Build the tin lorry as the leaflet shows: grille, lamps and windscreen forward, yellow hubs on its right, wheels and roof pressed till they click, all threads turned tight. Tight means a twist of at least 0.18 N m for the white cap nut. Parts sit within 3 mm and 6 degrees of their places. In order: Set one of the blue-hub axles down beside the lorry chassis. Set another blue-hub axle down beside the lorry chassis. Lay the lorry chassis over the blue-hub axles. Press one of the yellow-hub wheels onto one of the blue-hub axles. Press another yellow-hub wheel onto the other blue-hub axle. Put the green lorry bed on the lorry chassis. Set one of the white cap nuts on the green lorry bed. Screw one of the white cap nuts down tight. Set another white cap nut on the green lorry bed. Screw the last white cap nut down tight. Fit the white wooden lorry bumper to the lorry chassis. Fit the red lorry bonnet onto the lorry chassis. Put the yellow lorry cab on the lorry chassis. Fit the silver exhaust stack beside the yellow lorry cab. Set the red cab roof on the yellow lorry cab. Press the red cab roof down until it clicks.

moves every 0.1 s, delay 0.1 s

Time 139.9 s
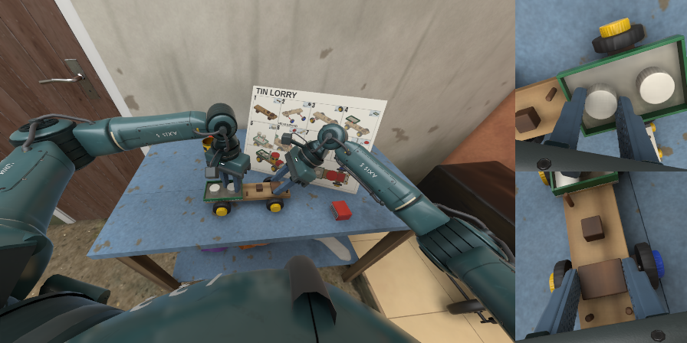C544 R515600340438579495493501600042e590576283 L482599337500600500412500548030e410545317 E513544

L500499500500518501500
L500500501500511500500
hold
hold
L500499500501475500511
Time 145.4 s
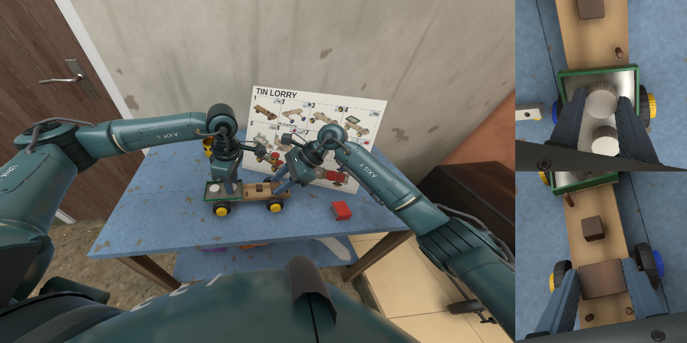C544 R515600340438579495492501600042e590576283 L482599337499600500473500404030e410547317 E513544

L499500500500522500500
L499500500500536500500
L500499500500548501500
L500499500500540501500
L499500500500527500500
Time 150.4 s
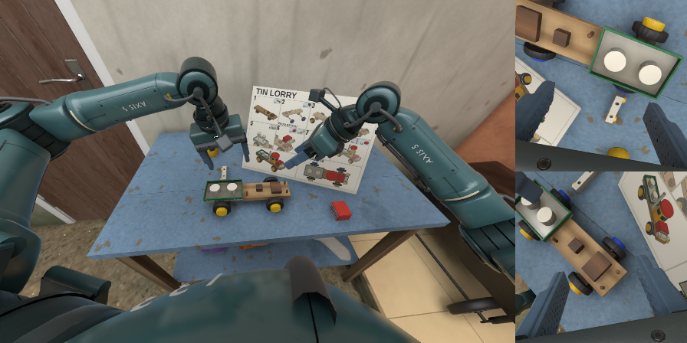C544 R526571341449580531557505582066e602566281 L482575340511598517404516475088e405537314 E513544

R524478492496544500500 L498478508507457490500
R530486489496544500500 L497480509506457490500
R535495486496544500500e513482496 L497483512506457490500
R537502483496544500500e520470493 L496488516506457490500
R535510483496544499500e517465495 L494493520506457490500
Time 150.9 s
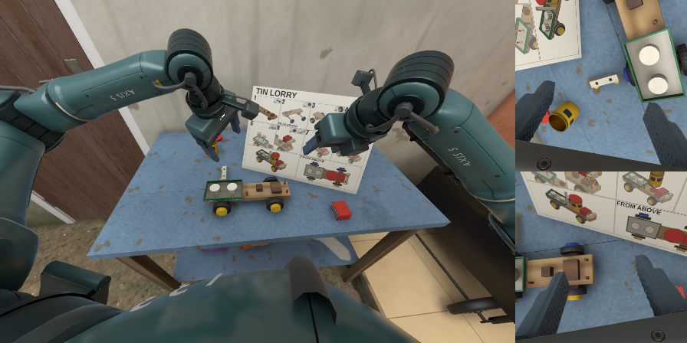C544 R542562335487583554599508511066e607558281 L480564346506592538457537418088e405533314 E513544

R529518485496544499500e509466499 L492496522506457490500
R522527488496544500500e500470504 L492498523507457490500e513494506
R517533490496543500500e492475509 L491500523507457491500e511489505
R513538491496543500500e485480514 L491501523506457491500e513485505
R509540492496544500500e481483516 L492501522507457490500e513482504
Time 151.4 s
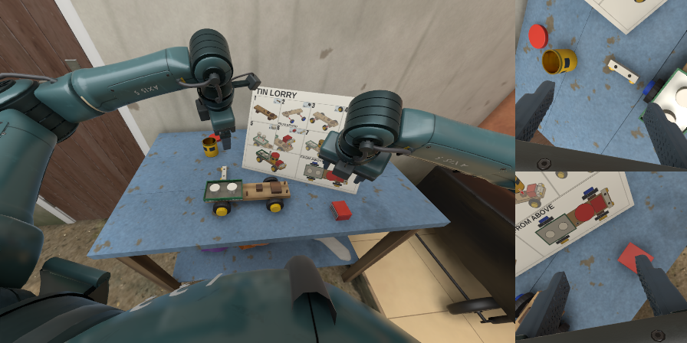C544 R555576328530586540574505433066e610541281 L476562358486587547537548421088e411530317 E513544

R507539493497541500500e479487515 L493504518507457490500e515483504
R506535493497536499500e481490513 L493508514507457490500e516484504
R504526494498527500500e486492509 L494513510507457490500e516488504
R502516496499518500500e491494505 L496517506507458490500e516495505
R501508498499509500500e495497503 L497521502507458490500e516498505
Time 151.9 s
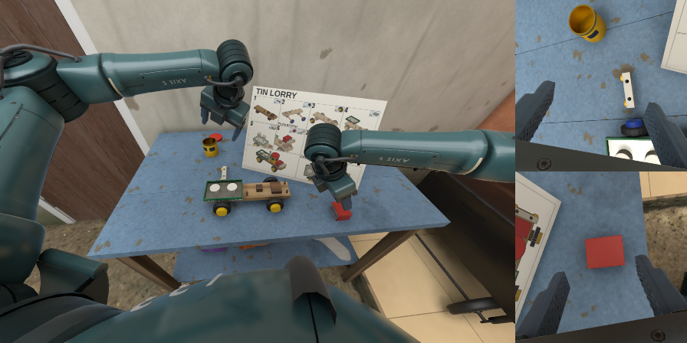C544 R558594325548587509518501402066e600534289 L472567366466586538589542483088e420522320 E513544

L498523500507457490500e513504505
L499523500507457490500e512511506
L499525499506457490500
L499525499507457490500
L500524500507457490500
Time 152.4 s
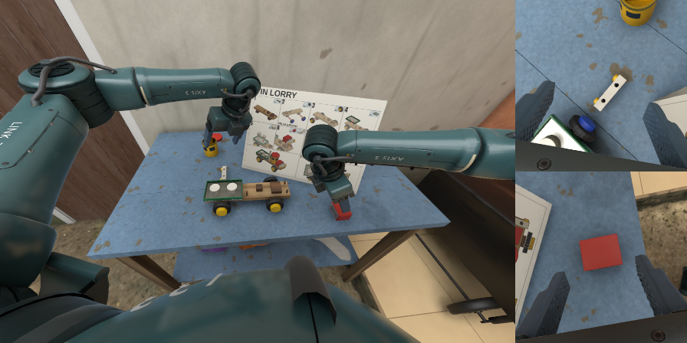C544 R558595324548588506513500401066e599533289 L471580367460590517576523561088e427525323 E513544

L501524500507458490500
L502524500507458490500
L501522500506460490500
L501520500505464491500
L501515501505473494500
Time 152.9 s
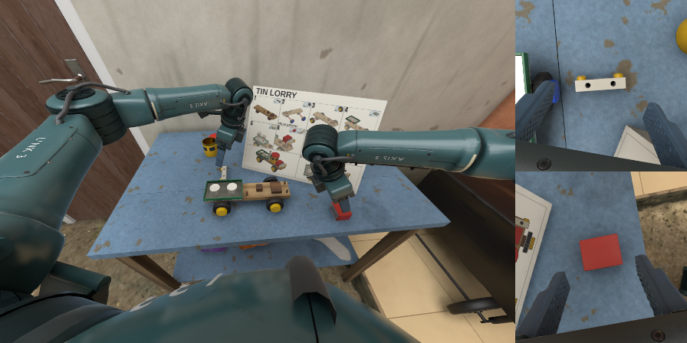C544 R558595324548588506513500401066e599533289 L472593367471596500512504599088e427535324 E513544

L501510501503483496500
L501504501501491498500
L500501500
hold
hold
L497508500500501500500
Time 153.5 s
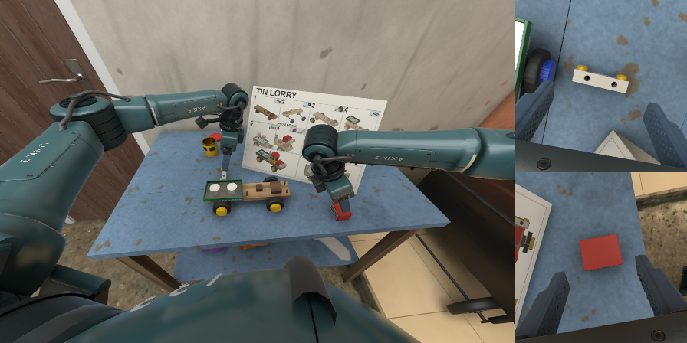C544 R558595324548588506513500401066e599533289 L472597367476597497488500599088e426538324 E513544

L495517499
L494523499501501500500
L494524500501502500500
L495523500
L496520500
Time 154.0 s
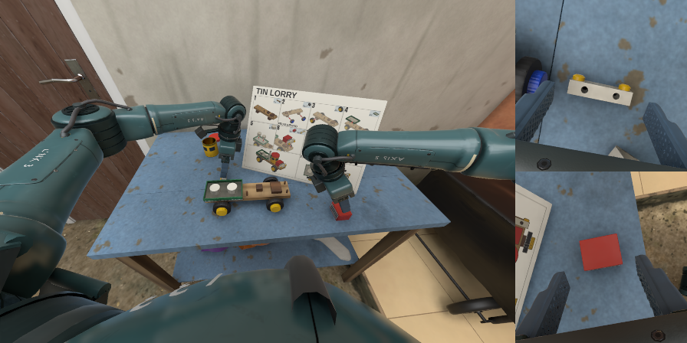C544 R558595324548588506513500401066e599533289 L470606367476597498491500600088e424542323 E513544

L496517499
L497514499
L498508500
hold
hold
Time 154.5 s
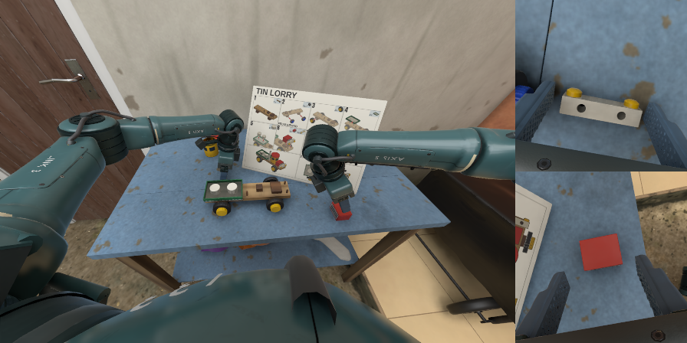C544 R558595324548588506513500401066e599533289 L468614366476597498491500600088e424546322 E513544

L500500500500500500472
hold
hold
hold
hold
